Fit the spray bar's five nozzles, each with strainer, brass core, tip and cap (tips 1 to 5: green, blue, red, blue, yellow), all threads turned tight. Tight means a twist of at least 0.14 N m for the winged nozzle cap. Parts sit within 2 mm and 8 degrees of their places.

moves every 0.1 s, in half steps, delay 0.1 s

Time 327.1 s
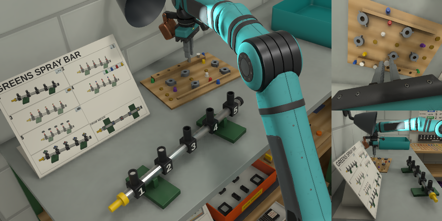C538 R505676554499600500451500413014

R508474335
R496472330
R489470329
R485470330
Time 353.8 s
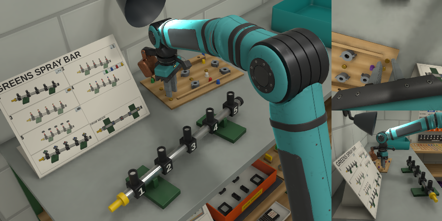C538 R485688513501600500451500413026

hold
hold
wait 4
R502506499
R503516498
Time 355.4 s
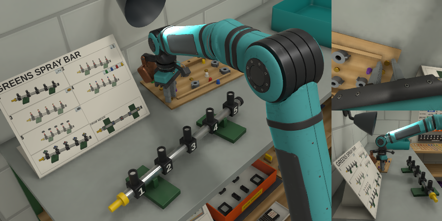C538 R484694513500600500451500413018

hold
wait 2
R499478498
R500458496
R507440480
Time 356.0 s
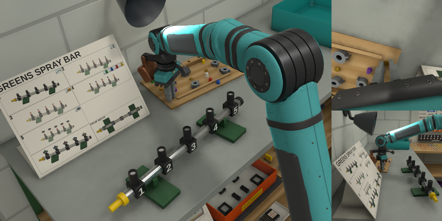C538 R484693513501600500451500413014

R516432459
R530430426
R542430399
R550434373
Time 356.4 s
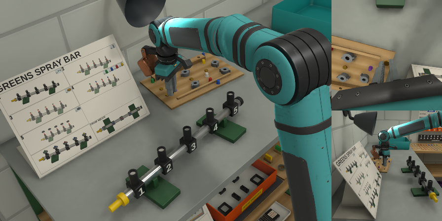C538 R486683506500600500451500413014

R553436358
R544440349
R529444344498500501500
R508452339
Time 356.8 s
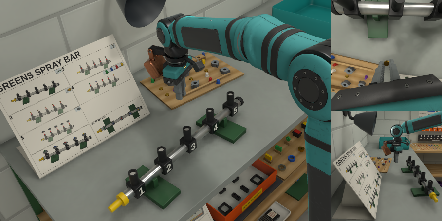C538 R494673484500600500451501413014

R489458337
R466464338
R450470342
R436476345
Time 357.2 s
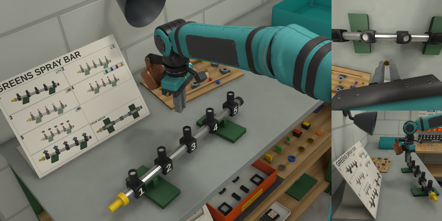C538 R492667459500600500451500413014

R425480350
R415484353
R409488354
R407492355
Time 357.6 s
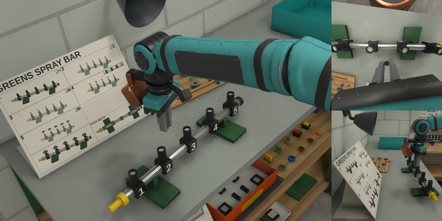C538 R480664435500600500451500413014

R408496357
R415502369
R424510385
R443520415
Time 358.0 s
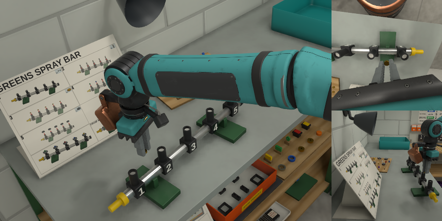C538 R466664413501600500451501413014

R461526444
R481522470
hold
hold
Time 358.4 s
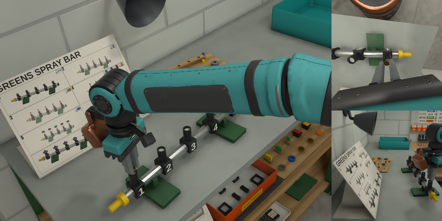C538 R460667404500600500451500413014

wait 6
R502498499
hold
hold
R503500501
R504502500
R504504500
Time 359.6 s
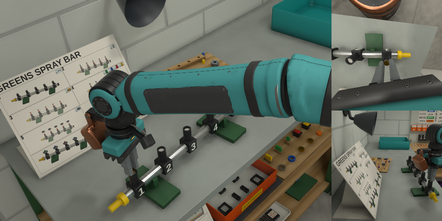C538 R460668404500600499451500413014

R503504498
R502504499
R502504499
hold
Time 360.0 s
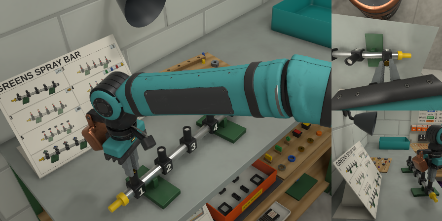C538 R460669404500600499451500413014

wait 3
R502498499
hold
hold
R502498499501500502508
hold
hold
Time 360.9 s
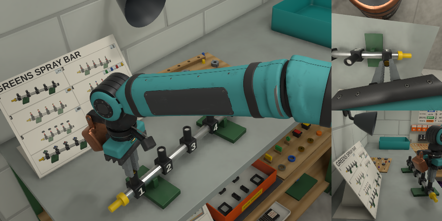C538 R460669404500600500451500413014

hold
hold
hold
hold
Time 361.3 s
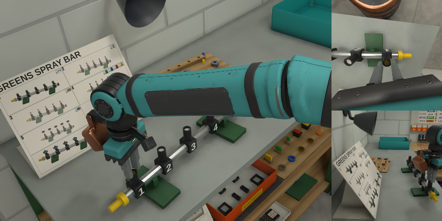C538 R460669404499600500451500413022

hold
R504486503
R507476512
R514476538
R524486567500500500504
R534500600
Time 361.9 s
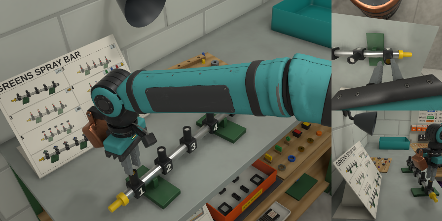C538 R461667406499600500451500413022

R541510626501500502500
R547516641
R549518649504500503500
R550518655505500504500
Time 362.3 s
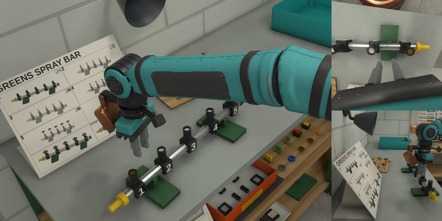C538 R466668424499600499451499413026

R552518657505500504500
R552520657505500504500
R550522658505500504500
R547522657506500506500
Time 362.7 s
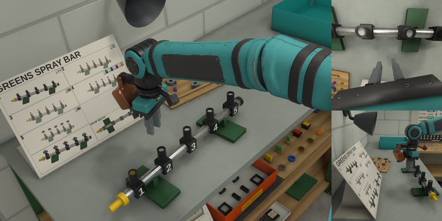C538 R474671448496600501451499413026

R545522658506500506500
R543520657506500506500
R537522660505500504500
R531522661505500504500
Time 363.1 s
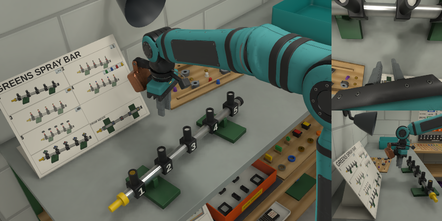C538 R481675473493600503451499413026

R522522662
R507522659505500504500
R491524654
R479532638
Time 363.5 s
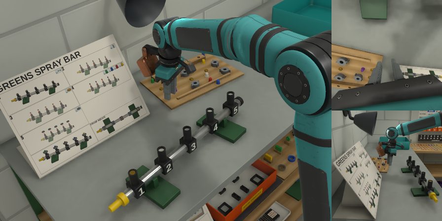C538 R484679499491599504451499413026

R475542615
R479548576503500501500
R487546542
R494530517
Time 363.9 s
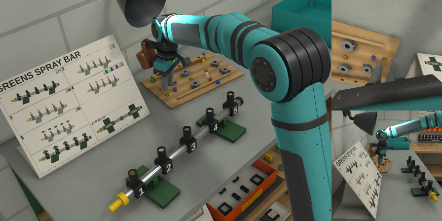C538 R481685519490599505451499413026

hold
hold
hold
hold
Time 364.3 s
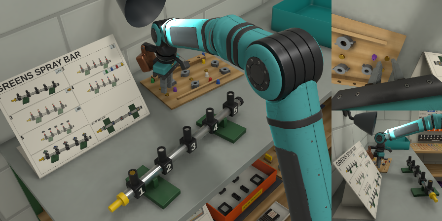C538 R480689521490599506451500413026

hold
hold
R499498498
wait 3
R501498497
hold
hold
R501506497
R500516496
R500526496
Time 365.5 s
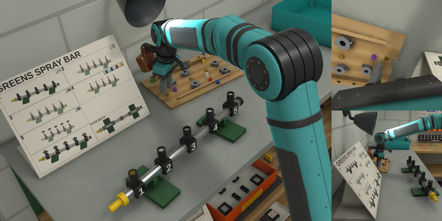C538 R480689521490599506451500413026

R500526496
R501518497
hold
hold
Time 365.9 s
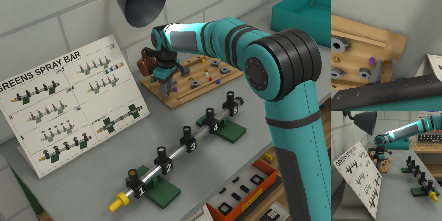C538 R480694521490599506451500413026

R499498498500500500486
hold
hold
hold
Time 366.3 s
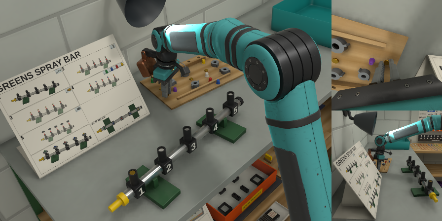C538 R480694521490599506451500413014

R502498499
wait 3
R501480497
R501460497
R505442484
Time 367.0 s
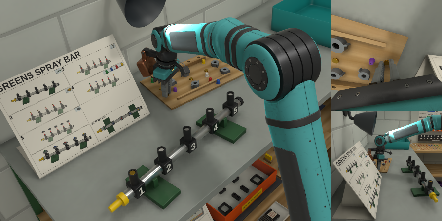C538 R480693521490599506451500413014

R509438467
R519442432
R526448403
R531452375
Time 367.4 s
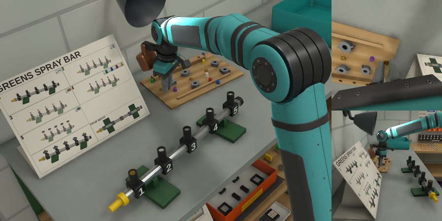C538 R481684515490599506451500413014

R531456359
R525458348
R516460344
R504460344
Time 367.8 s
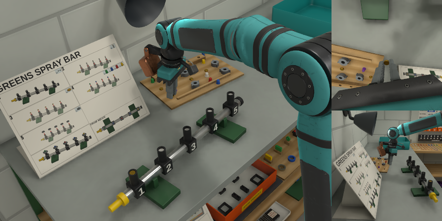C538 R486677493490599506451500413014

R497460343
R490460343
R485460343
R479460344
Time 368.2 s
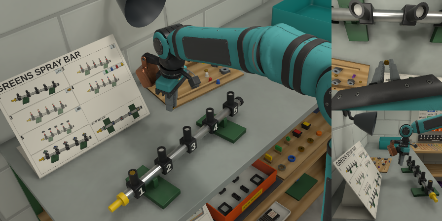C538 R485671468490599506451500413014

R476460344
R474464345
R475470346
R477482361
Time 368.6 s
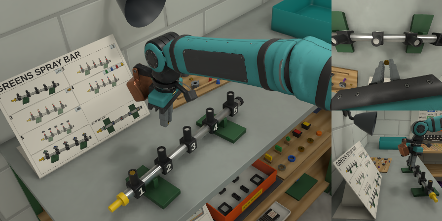C538 R481666443490599506451501413014

R479494381
R486510414
R490522446
R496520472
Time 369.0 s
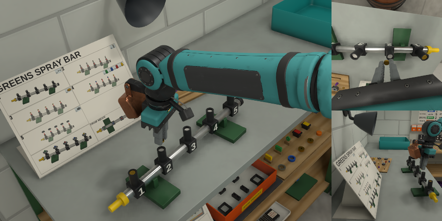C538 R478665425490599506451501413014

hold
hold
hold
hold
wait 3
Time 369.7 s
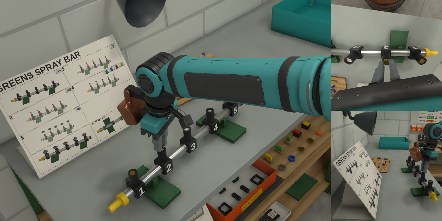C538 R478668423490599506451500413014

R502500499
R502502499
R502504499
R502506499
R502506499
hold
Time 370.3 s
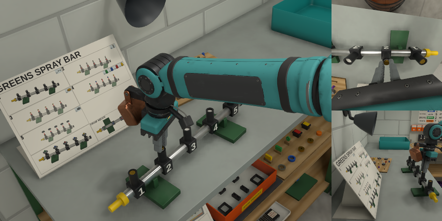C538 R478668423490599506451500413014

R502502499
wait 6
R502500499
hold
hold
R502500499501500502508
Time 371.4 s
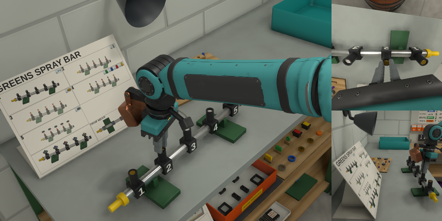C538 R478669423490599506451500413014

hold
hold
R502498499500500500500
hold
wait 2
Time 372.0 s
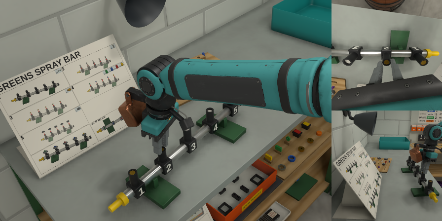C538 R478669423489599506451500413022

R501482502
R501466511
R502462536
R501470566501502502504
R498486602502504503500
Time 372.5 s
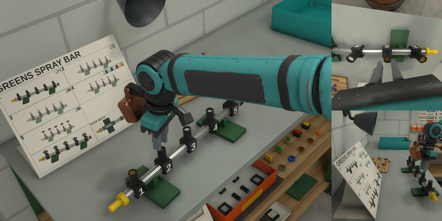C538 R478666425489599506451500413022

R496498631503504505500
R496510650504506507500
R496516660506506506500
R496522663507510508500
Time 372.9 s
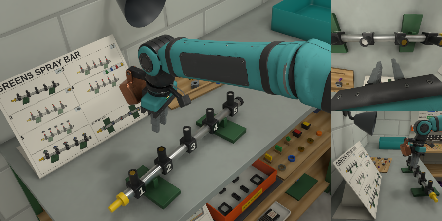C538 R477665443487599507449499414026

R496526664508510509500
R495528663510512513500
R496530664510512512500
R496530664512514514500
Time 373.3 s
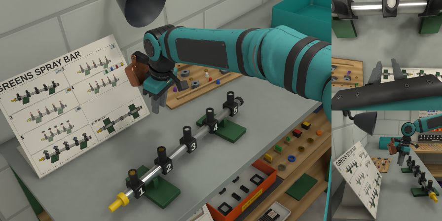C538 R476669469483598511445499417026

R494532664511514512500
R494534664511512512500
R494536662510510510500
R495538660509508508500
